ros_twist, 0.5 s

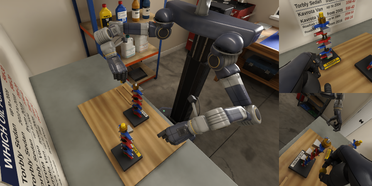R 487 -80 275, -1 0 -100, 0 100 0, 4, tips 15 33 124, 16 59 125, 6 45 63, -10 43 56, -22 42 51. L 470 261 186, -8 -46 -88, -98 18 0, 23, tips 16 -20 106, 17 -73 107, 6 -44 74, -10 -41 66, -21 -39 60. Base. Camera 792 462 808, -43 -55 -72, -79 61 1

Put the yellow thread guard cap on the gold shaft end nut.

right_twist: {linear: {x: -0.026, y: 0.160, z: 0.086}, angular: {x: 0.00, y: 0.00, z: 0.00}}
right_gripper: {position: 0.000}
right_thumb: {thumb_x: 0.000, thumb_y: 0.000, thumb_z: 0.000}
right_index: {index_x: 0.000, index_y: 0.000, index_z: 0.000}
right_middle: {middle_x: 0.000, middle_y: 0.000, middle_z: 0.000}
right_ring: {ring_x: 0.000, ring_y: 0.000, ring_z: 0.000}
right_little: {little_x: 0.000, little_y: 0.000, little_z: 0.000}
left_twist: {linear: {x: 0.000, y: 0.001, z: 0.000}, angular: {x: 0.00, y: 0.00, z: 0.00}}
left_gripper: {position: 0.023}
left_thumb: {thumb_x: 0.000, thumb_y: 0.000, thumb_z: 0.000}
left_index: {index_x: 0.000, index_y: 0.000, index_z: 0.000}
left_middle: {middle_x: 0.000, middle_y: 0.000, middle_z: 0.000}
left_ring: {ring_x: 0.000, ring_y: 0.000, ring_z: 0.000}
left_little: {little_x: 0.000, little_y: 0.000, little_z: 0.000}
cmd_vel: {linear: {x: 0.000, y: 0.000}, angular: {z: 0.000}}
